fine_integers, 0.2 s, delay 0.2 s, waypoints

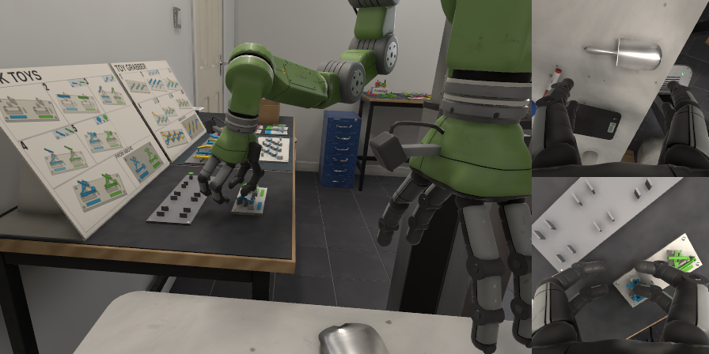R 456 28 830, 14 -16 -98, -77 -64 0, 36, tips 18 -26 131, 18 26 131, -18 25 129, -18 -25 130. L 290 443 917, 0 0 -100, 0 -100 0, 126, tips 18 74 147, 18 -74 147, -18 -74 147, -18 74 147. Base. Camera 514 687 1108, -19 -92 -34, -98 19 4
45569,2821,83000,27478,-12948,2964,3580,1842,-2601,13058,1842,2579,13073,-1842,2506,12921,-1842,-2538,13043,28981,44314,91719,31401,-3,-18,12610,1843,7400,14657,1842,-7408,14653,-1842,-7408,14653,-1842,7408,14653,0,0,0

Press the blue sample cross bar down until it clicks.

45475,2664,81795,27437,-12927,3095,3501,1842,-2595,13058,1842,2559,13062,-1842,2698,13161,-1842,-2565,13054,28997,44351,91702,31408,-3,-13,12610,1843,7400,14657,1842,-7408,14653,-1842,-7408,14653,-1842,7408,14653,-3,0,2
